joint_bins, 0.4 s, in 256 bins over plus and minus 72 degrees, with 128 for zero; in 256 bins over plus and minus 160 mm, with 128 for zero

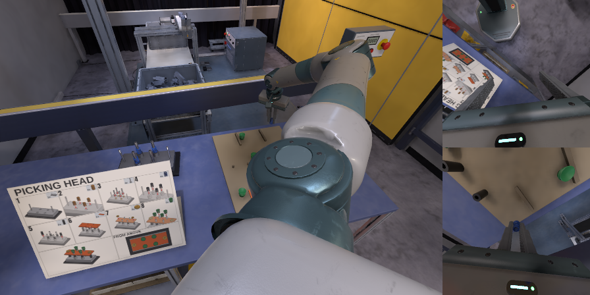R joints 71 97 -108 66 -89 51 -111, 252 -941 84, -3 -27 -96, 99 -10 0, 17. L joints 85 35 -63 120 -81 113 -95, 498 154 367, 0 0 -100, 0 100 0, 128. Torso joints 812. Base. Head -62 45. Camera 92 -76 720, 33 -63 -70, -89 -46 0

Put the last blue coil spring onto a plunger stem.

135 131 129 140 119 134 133 0 128 128 128 128 128 128 128 255 129 128 128 128 128 128
